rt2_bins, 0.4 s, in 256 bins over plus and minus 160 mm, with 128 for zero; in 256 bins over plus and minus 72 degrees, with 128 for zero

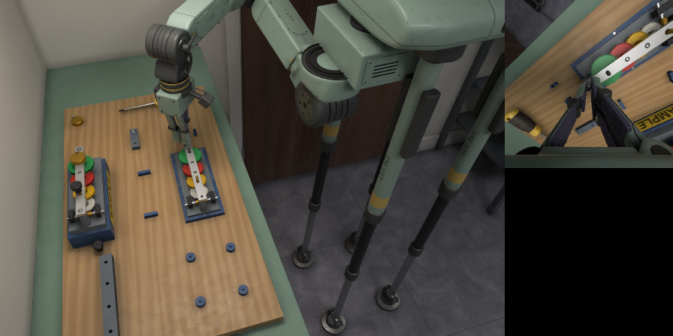R 548 -85 96, 0 0 -100, 63 78 0, 8. Base. Camera 634 658 791, -22 -63 -74, -95 33 1

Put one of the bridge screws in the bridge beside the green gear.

0 124 126 128 128 128 43 243 128 128 128
